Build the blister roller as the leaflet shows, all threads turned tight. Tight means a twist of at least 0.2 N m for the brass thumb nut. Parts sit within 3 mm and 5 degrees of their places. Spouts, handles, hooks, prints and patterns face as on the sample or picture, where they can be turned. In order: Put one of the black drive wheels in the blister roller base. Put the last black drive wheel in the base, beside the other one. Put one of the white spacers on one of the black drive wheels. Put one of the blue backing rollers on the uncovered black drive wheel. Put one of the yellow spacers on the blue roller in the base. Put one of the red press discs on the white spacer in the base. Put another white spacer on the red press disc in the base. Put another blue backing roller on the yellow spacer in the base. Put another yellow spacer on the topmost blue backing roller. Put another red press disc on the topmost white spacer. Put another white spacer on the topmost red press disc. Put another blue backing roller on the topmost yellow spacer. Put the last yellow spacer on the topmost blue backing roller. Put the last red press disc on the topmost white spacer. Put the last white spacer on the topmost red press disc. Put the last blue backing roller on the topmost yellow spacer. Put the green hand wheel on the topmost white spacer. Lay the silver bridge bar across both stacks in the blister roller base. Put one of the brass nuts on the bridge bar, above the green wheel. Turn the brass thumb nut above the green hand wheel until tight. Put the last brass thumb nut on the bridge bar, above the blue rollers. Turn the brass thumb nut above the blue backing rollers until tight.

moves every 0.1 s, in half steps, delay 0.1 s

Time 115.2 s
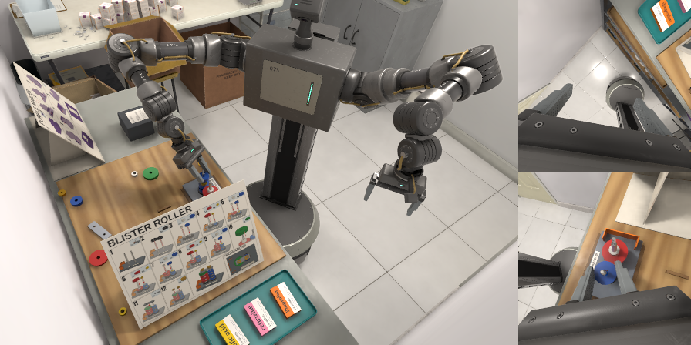C548 R472747458552582475456500410036e401668522 L607698398500600500407500537110e647616446

R501524502
hold
R500502500
hold
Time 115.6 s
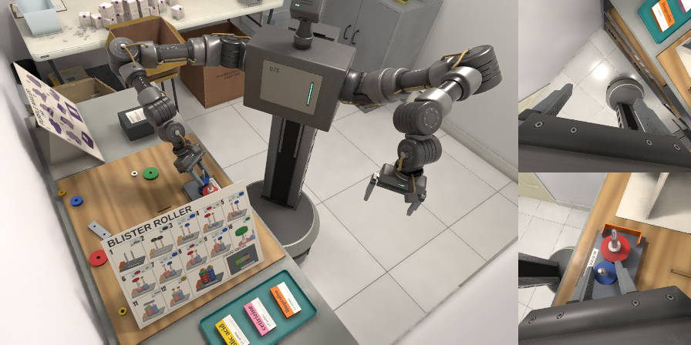C548 R473753458552582475456500410036e401671521 L607698398500600500407500537110e647616446

hold
R500500500501500502510
hold
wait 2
R500492500
